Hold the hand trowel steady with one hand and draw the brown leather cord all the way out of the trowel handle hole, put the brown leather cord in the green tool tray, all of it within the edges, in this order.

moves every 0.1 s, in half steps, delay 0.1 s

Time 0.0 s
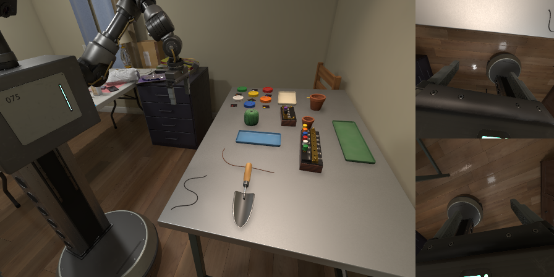C533 R378609285500600500457500410110e324512276 L456594473500600500458500409110e423493518

hold
B502500503
B506500512
B511500525
R506500501 L504502502 B517501538
L503502503 B523501550
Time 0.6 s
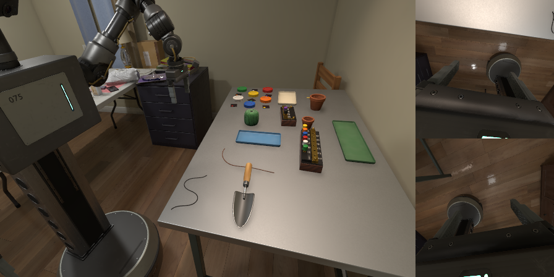C533 R390609287500600500463500407110e337512275 L456594480500600500463500407110e421493523

R505500503 B528501559
L501502502 B532502567
B535502575
R501500502 L500500503 B537503580
B538503581
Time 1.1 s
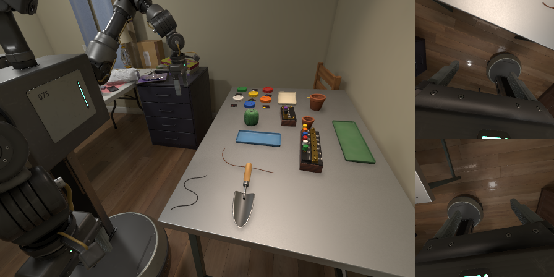C533 R438609303500600500487500401110e389512277 L454594505500600500487500401110e409493538

B538503582
B537503578
B536503575
B534502570
B529502561
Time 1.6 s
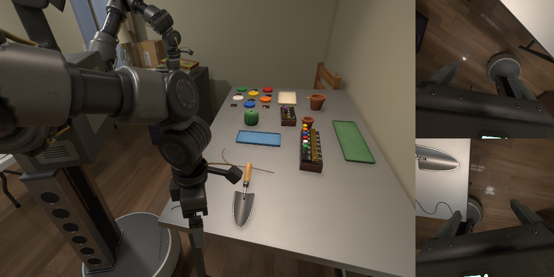C533 R486609334500600500515500401110e445512296 L445594533500600500515500401110e392493552

B524501552
B520501542
R496498495 L497498497 B514501529
B508501518
L500498497
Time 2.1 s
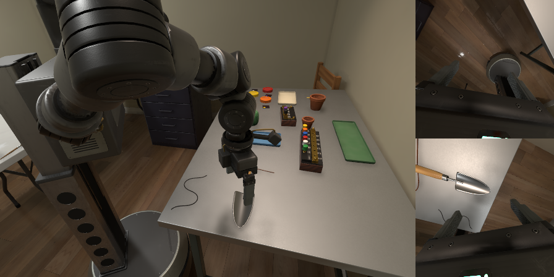C533 R505609353500600499528499404110e470512310 L438594545500600500528500404110e383493557

R497498497 L500498497
hold
hold
hold
hold
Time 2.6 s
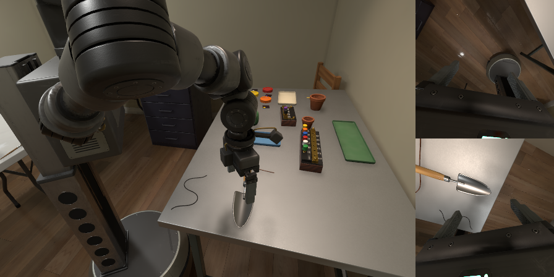C533 R505609353500600500528500404110e470512310 L438594545500600500528500404110e384493557

hold
L497498503499498498500
L495496509499496496500
L491494515499494496500
L487494519499492493500
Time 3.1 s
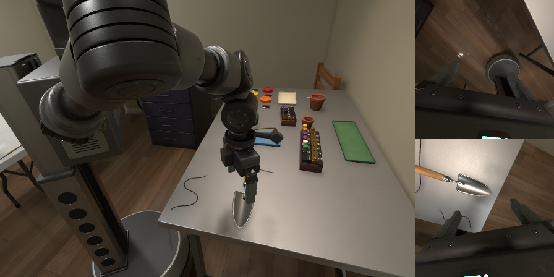C533 R505609353500600500528500404110e470512310 L437593547502600499531499405110e380494558

L485492523498490491500
L483492524497488490500
L480494526496488488500
L479498525494488487500e436526519
L478500523493486485500
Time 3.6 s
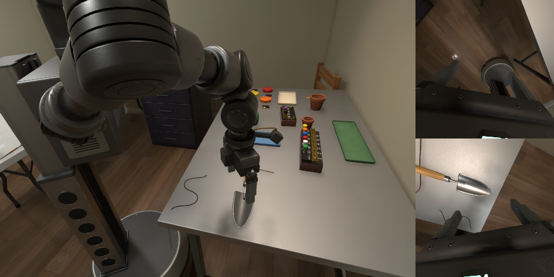C533 R505609353500600500528500404110e470512310 L433592553512599496539492408110e366499563

L480504519490486485500
L481508515489486483500
L483514511487488484500
L488518504486490483500
L496522495485492481500e446582529
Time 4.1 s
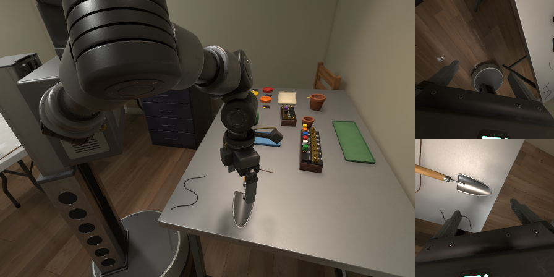C533 R505609353500600500528500404110e470512310 L428595556527596488547476415110e348514570

L506526485485496481500e456592531
L514528476483498483500e473598530
L523528465483502483500e487602529
L534524457483506483500e503606529
L543522445483510483500e521604526
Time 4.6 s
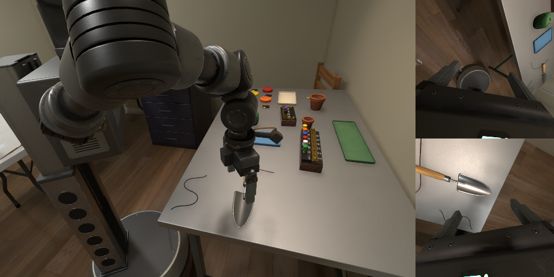C533 R505609353500600500528500404110e470512310 L432601549542587475542457420110e342539577

L549516437485514481500e535598523
L556510426488518482500e552592520
L561500419490522482500e569584518
L561496414493526482500e584570514
L562486411496528483500e593552509
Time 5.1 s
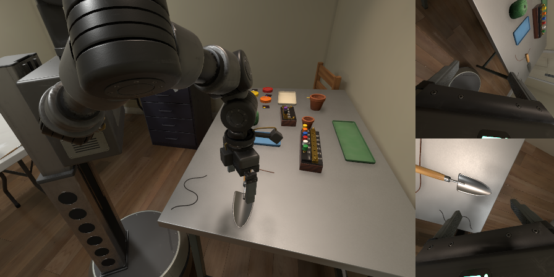C533 R505609353500600500528500404110e470512310 L447603530549577458520444420110e357561582

L556482408502530483500e602536505
L552476409506530485500e611520500
L546470408509532485500e611504494
L540468413513532484500e609490488
L536468417515530483500e605474484
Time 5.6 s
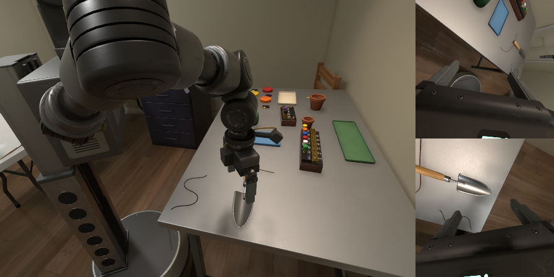C533 R505609353500600500528500404110e470512310 L460597507546573449490448415110e385566582

L529468422519530485500e603464478
L524470429520528486500e598454474
L518472436521526485500e583444471
L514474445524524485500e576438469
L511476453524522485500e566434464
